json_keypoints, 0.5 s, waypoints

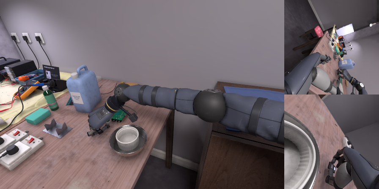R 785 -294 25, 39 -13 -91, 41 91 5, 9, tips 18 30 106, 18 63 108, 6 44 67, -10 40 60, -21 40 54. L 570 49 135, 30 -94 17, -92 -24 31, 96, tips 15 12 123, 21 -106 124, 4 -106 125, -13 -107 122, -28 -104 102. Camera 382 35 492, 40 -75 -52, -90 -43 -7
{"right": {"points": [737.9, -279.1, 134.7, 779.0, -307.3, 24.5, 790.7, -281.1, 25.9], "thumb": [17.8, 29.8, 106.3], "index": [17.8, 63.3, 108.1], "middle": [6.4, 43.8, 67.0], "ring": [-9.5, 40.0, 59.7], "little": [-21.0, 40.1, 54.0]}, "left": {"points": [533.2, 161.8, 114.4, 516.3, 35.3, 153.0, 622.8, 63.2, 116.6], "thumb": [15.0, 12.0, 123.1], "index": [21.1, -105.6, 124.2], "middle": [4.0, -106.2, 125.3], "ring": [-12.6, -106.9, 121.5], "little": [-28.1, -104.4, 102.2]}}

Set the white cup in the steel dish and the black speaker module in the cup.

{"right": {"points": [749.4, -290.9, 192.9, 771.0, -304.0, 74.9, 787.8, -285.0, 78.6], "thumb": [17.2, 30.9, 105.8], "index": [18.0, 60.2, 106.9], "ring": [-10.5, 41.0, 59.7], "little": [-21.4, 40.2, 54.7]}, "left": {"points": [533.2, 161.9, 114.3, 516.3, 35.4, 152.9, 622.8, 63.3, 116.5]}}
